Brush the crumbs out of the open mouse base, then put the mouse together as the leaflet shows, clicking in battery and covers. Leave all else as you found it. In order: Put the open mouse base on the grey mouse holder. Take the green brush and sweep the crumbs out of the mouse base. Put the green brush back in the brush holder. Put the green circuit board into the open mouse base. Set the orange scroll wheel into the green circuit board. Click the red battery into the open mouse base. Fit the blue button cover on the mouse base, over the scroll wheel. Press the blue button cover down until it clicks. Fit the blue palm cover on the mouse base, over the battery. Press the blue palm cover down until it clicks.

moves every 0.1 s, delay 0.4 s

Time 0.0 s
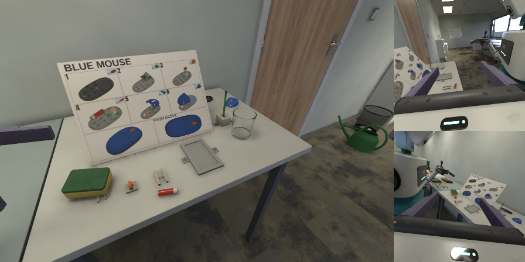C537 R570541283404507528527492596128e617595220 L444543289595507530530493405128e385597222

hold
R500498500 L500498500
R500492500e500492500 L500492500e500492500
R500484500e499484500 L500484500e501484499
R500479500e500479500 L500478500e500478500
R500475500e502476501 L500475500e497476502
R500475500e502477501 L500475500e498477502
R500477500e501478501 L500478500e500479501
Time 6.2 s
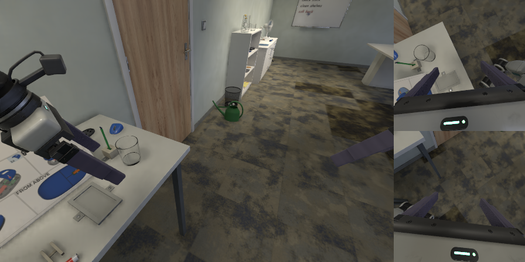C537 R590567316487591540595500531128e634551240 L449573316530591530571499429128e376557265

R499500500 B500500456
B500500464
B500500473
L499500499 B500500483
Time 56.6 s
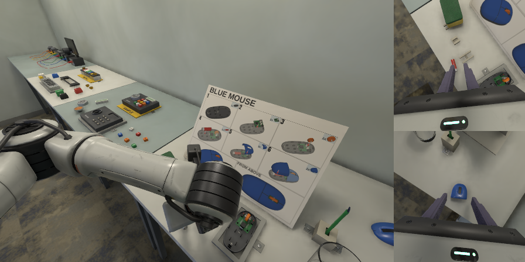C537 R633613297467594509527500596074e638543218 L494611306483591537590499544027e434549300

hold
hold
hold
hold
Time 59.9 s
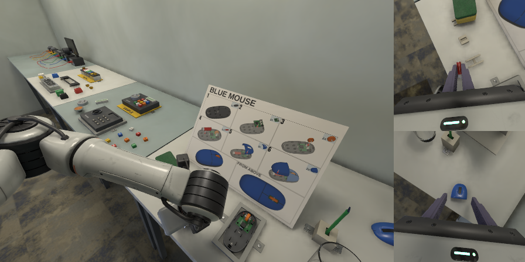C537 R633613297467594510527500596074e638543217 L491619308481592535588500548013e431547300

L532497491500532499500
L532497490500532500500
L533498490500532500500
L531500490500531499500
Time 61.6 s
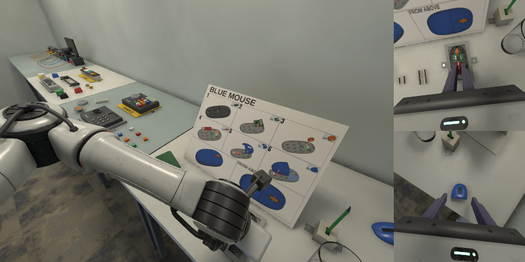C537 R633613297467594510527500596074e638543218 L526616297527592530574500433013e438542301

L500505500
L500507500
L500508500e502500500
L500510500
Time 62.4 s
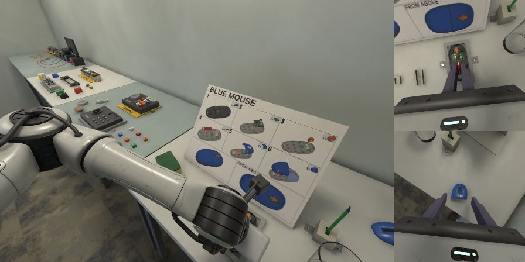C537 R633613297467594510527499596074e638543218 L527619297528591530574500433013e438544301

hold
hold
hold
hold
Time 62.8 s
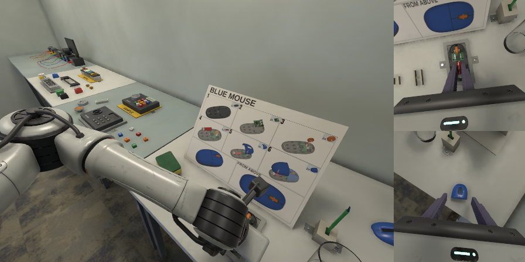C537 R633613297467594510527500596074e638543218 L527620297528591530574500433013e438544301

L499500500500500500510
L499500500500500500508
hold
hold
hold
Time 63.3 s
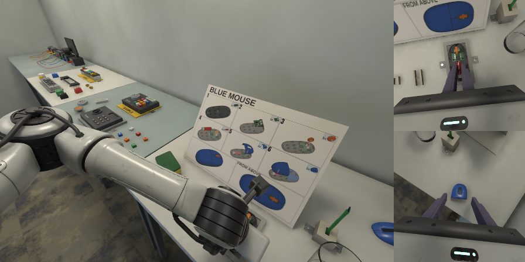C537 R633613297467594510527500596074e638543218 L527620297527592529574499433013e438544301

hold
hold
hold
L500494500
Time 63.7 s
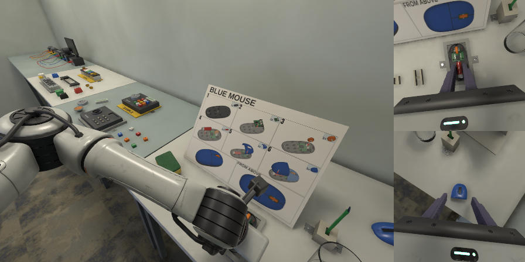C537 R633613297467594510527500596074e638543217 L526620297527592529574499433021e438544301

L499486500
L491477503500501500500
L480470507500502500500
L470466510500502501500
L463466512499503501540
L459467514499504501540
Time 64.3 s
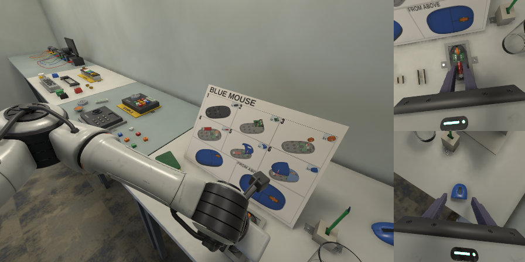C537 R633613297467594510527500596074e638543217 L526616297527592529574500433021e438542301

L458468515500503501540e450484482
L458469514500503501540e452484478
R500501500 L458470515499504501540
R498506501 L457471515499504501524
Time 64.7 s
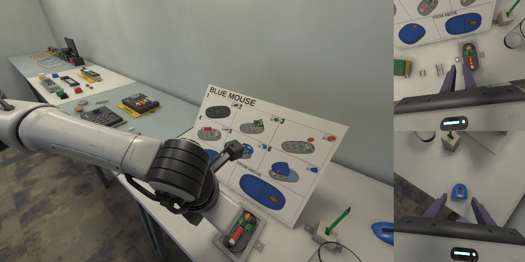C537 R633613297467594510527500596074e638543218 L512601302528592528571500430021e422534298

R495511501 L456471515499503501500
R494515501 L456472515499503501500
R494517502 L457475515500503501500
R495516502 L463486513500503501500
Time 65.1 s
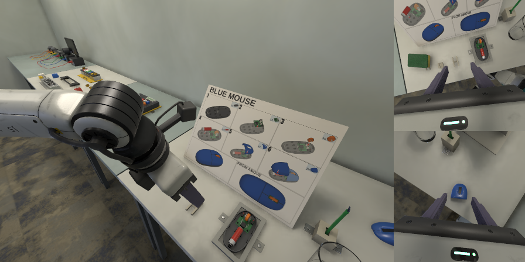C537 R633613297467594510527500596074e638543218 L493587308529592526567500426074e400528289

R496512501 L472496510500502501500
R498506501 L485500505500501501500
hold
hold
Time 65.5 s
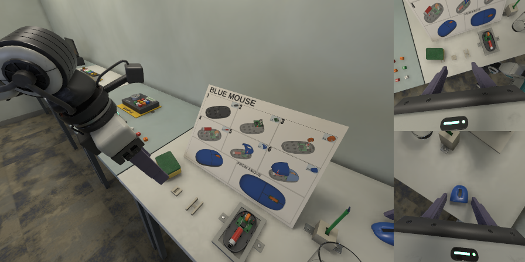C537 R630620298467594509527500596074e638543219 L474575315530592524563500422074e385528276

hold
R500500500500500500475
hold
hold
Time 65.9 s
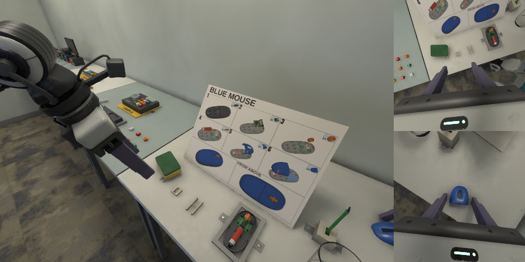C537 R630623298467594510527500596074e638543219 L468575317530593523562500421074e380529272

hold
hold
hold
hold
hold
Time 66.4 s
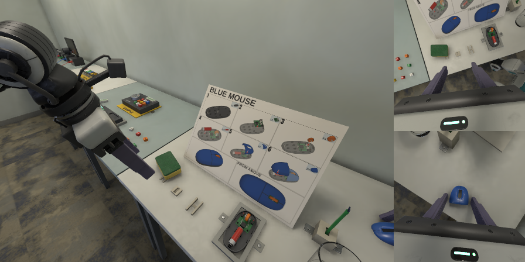C537 R630623298467594510527500596060e638543219 L468575317530593523562500421074e381529272

R500496500500500500494
R498490500499500501500
R490479501497502504500
R480467503494503508500
R472455503491504511500
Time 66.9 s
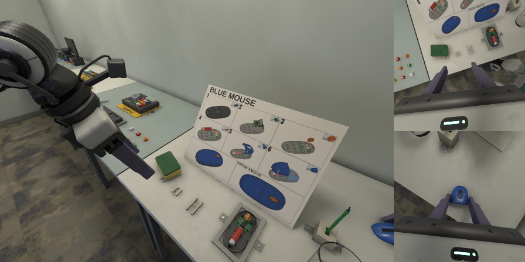C537 R630623298467594510527500596054e638543219 L468575317530593523562500421074e381529272

R467448504489506513500
R464447504490507514500
R462449504491509513500
R458452504492512510500
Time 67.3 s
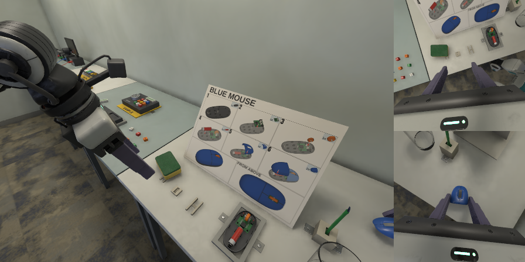C537 R625613298462592506529506596054e638543221 L468575317530593523562500421074e381529272

R453458504494514507500
R449468504496518503500
R446478502498521499500
R444491500499523493500
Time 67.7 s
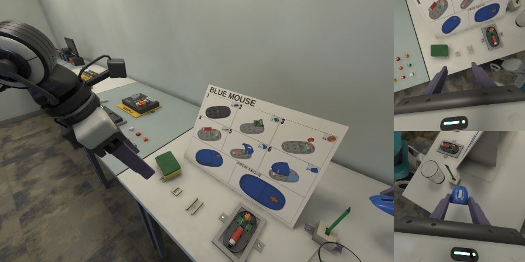C537 R610590300445583498537526589054e637541227 L468575317530593523562500421074e381529272

R445503499499525488500
R448512499498526486500
R453517498497526486500e494485534
R457521499496528488500e489480548
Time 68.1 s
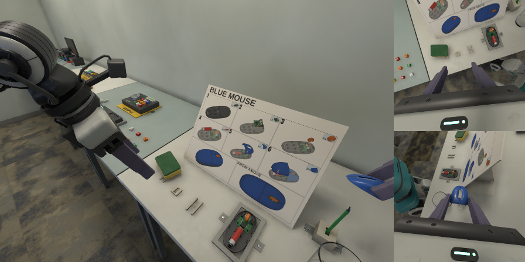C537 R587576301443582508557533575054e638540224 L468575317530593523562500421074e381529272

R461524500497530490500e480478558
R462528500497532492500e471477565
R464529501498535494500e460481569
R467532503499536495500e451488568
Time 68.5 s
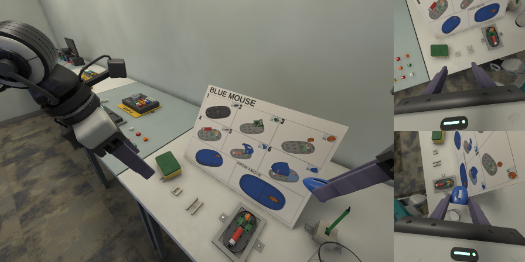C537 R564580301468592523587519546054e636537233 L468575317529593523562500421074e381529272

R470535504501536496500e444496562
R474535505502536496500e443504553
R478534505503534497500e445510542
R483531504503528497500
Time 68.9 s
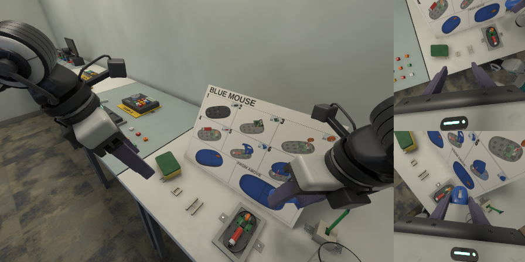C537 R548592301494596528600507499054e624527261 L468575317529593523562500421074e381529272

R489528502502519498500
R494520501501510499500
hold
R499501500500501501500
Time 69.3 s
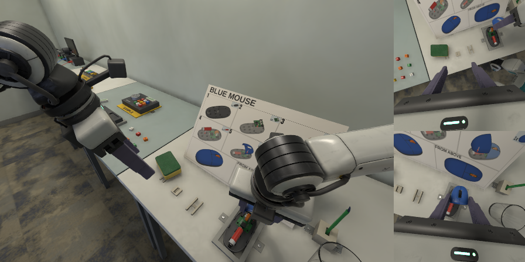C537 R536607303516595527585501448054e599528285 L468575317529593523562500421074e381529272

hold
R500500500
R500501500
R501503500
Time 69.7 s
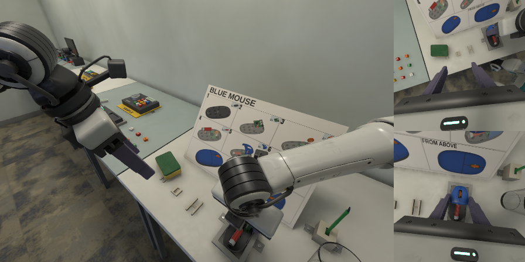C537 R533616304524594526574500433056e589533290 L468575317530593523562500421074e381529272

R501505501
R500506500
R500506500
R500505500
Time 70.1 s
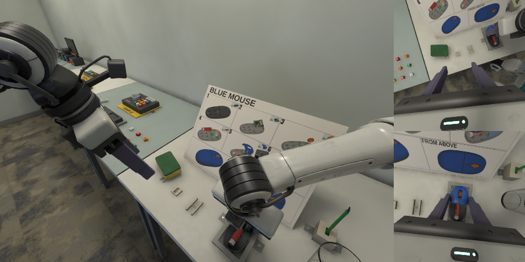C537 R533616304523594525574500433057e590533290 L468575317530593523562500421074e381529272

R500504500
R500505500
R500507500
R500509500
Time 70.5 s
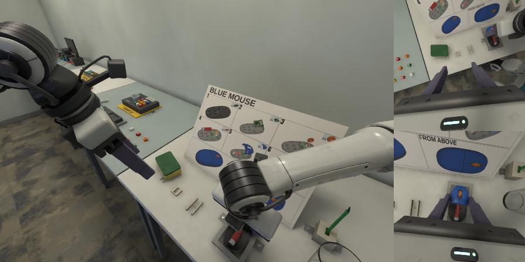C537 R533619304523594525574500433058e590535291 L468575317530593523562500421074e381529272

R500511500
R500513500
R500501501500500500500
hold
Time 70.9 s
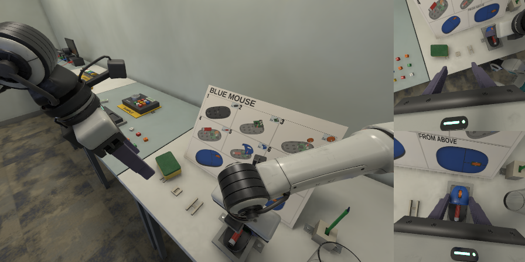C537 R533620304524594526574500433058e589536291 L468575317530593524562500421074e381529272

R500502500500500501500
hold
hold
hold
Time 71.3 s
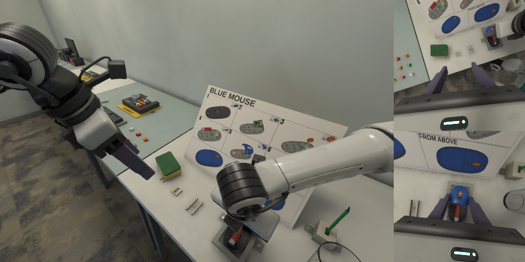C537 R533619304524594526574500433058e588535291 L468576317530593523562500421074e381529272

hold
R500503499
R500506499499501500500
R500508499
R500510499499500501500
R500513499
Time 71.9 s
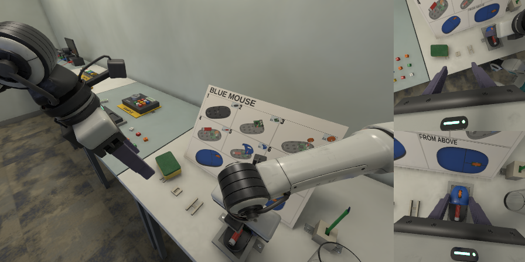C537 R533619304523594526574500433058e589536291 L468575317530593523562500421074e381529272

R500515499
R500517499
R500501501500500500500
R500500500499500501500
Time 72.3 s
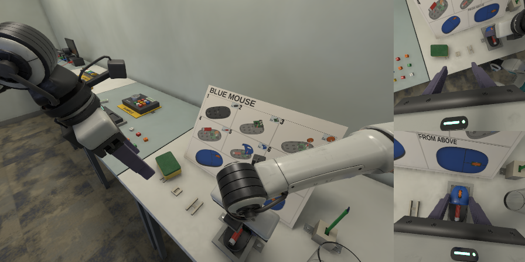C537 R533620305524594526573500432058e589536292 L468575317530593524562500421074e381530272

hold
hold
hold
hold
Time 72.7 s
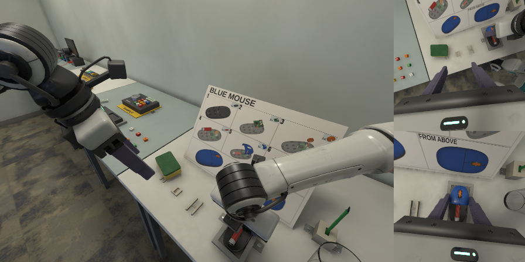C537 R532619304524594526573500432058e588536291 L468576317530593523562500421074e381529272

hold
R501503499
R501505499
R501507499
R500509499
R501511499
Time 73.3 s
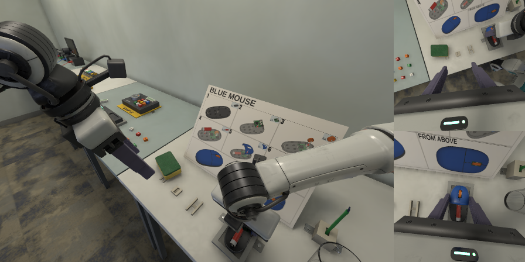C537 R533620304523594525573500432058e589536291 L468575317530593523562500421074e381529272

R501514499
R501516499
R501518499
R501521499
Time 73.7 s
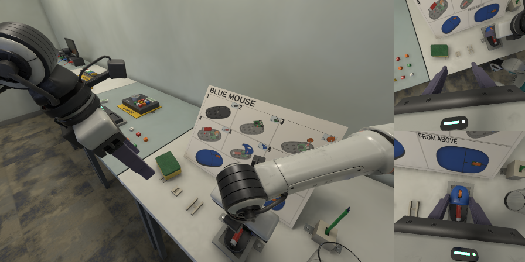C537 R533620305524594526573500432058e589537292 L468575317530593524562500421074e381530272

R500501501499500500500
R501501500499500501500
R501502501
hold
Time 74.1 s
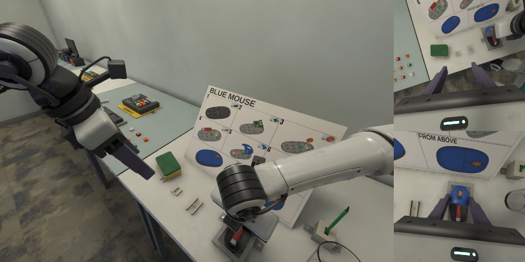C537 R533620305524593527573501432058e589537292 L468575317530593524562500421074e381530273

hold
hold
R501501498499500501500
R501499498
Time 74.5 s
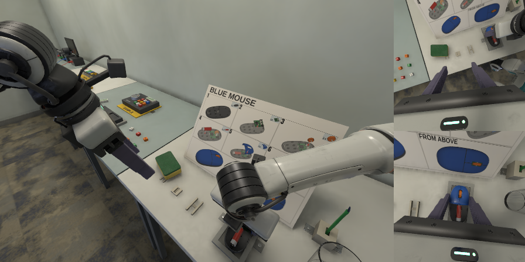C537 R533620305524594526573500432058e589537291 L468575317530593523562500421074e381529272

R500495500
R500494500
hold
R500499500
hold
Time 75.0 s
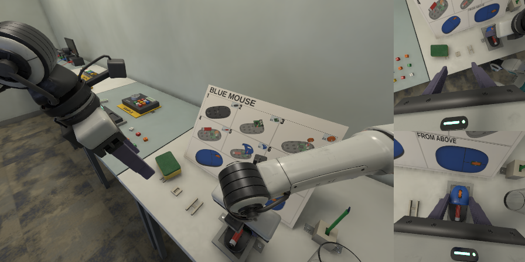C537 R533619304523594525573500432058e590537291 L468575317530593523562500421074e381529272

hold
R500501501499498501500
R501501501498496501500
R501502501
R500503500
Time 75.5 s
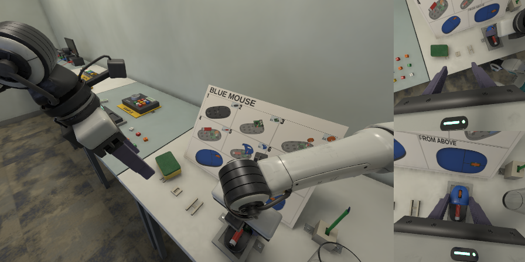C537 R533618304523594525573500432058e590536291 L468575317530593523562500421074e381529272

R500504500
R500504500
hold
hold
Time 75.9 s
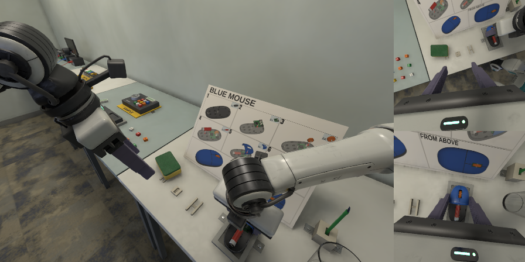C537 R533619304521595524576499435058e591536290 L468575317530593523562500421074e381529272

hold
R500500500500500500512
hold
hold
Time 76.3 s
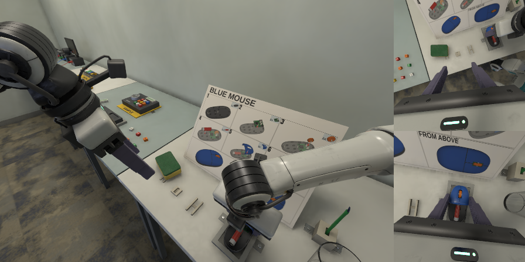C537 R533620304521595524576499435058e591537290 L468575317530593523562500421074e381529272

hold
hold
hold
R500492500
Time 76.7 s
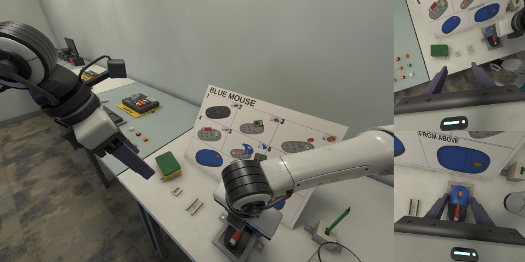C537 R533620304521595524576499435070e591537290 L468575317530593523562500421074e381529272

R501484502501500500500
R504482504
R505484506501501499460
R504491505501501499460
R503498503501500500460
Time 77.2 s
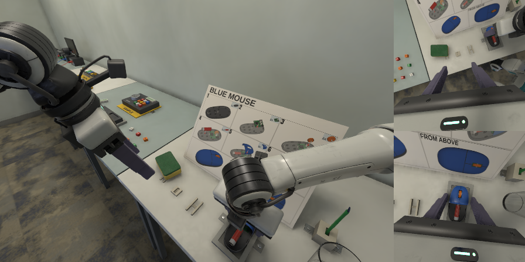C537 R533617304521595524576500435070e591536290 L468575317530593523562500421074e381529272

R502501502500500500460
R500501501500500500470
hold
hold
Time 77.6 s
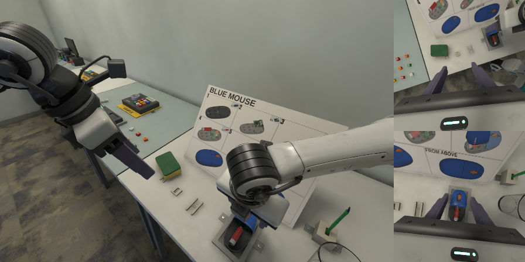C537 R535612306522594526575500434056e593533289 L468575317530593523562500421074e381529272

hold
hold
R500502500
R500504500
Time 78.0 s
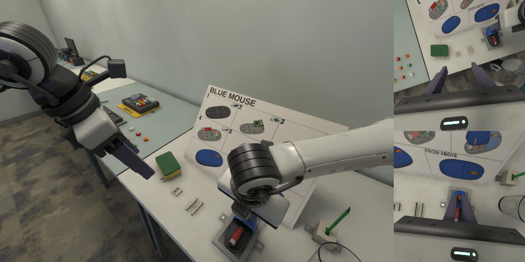C537 R535612307522594526575500434015e594533289 L468575317530593523562500421074e381529272

R501505500
R501506500
R500507500
R500509500
R501511500
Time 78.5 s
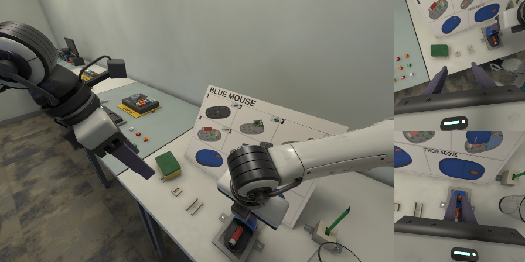C537 R535614307522594526575500434015e593533289 L468575317530593523562500421074e381529272

R501513500
R501515500
R500501501500500500500
R501501500
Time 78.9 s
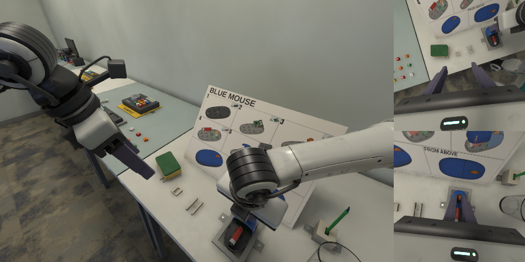C537 R535614307522594526575501434015e593534289 L468575317530593524562500421074e381530272

hold
hold
hold
R500502500499500500500
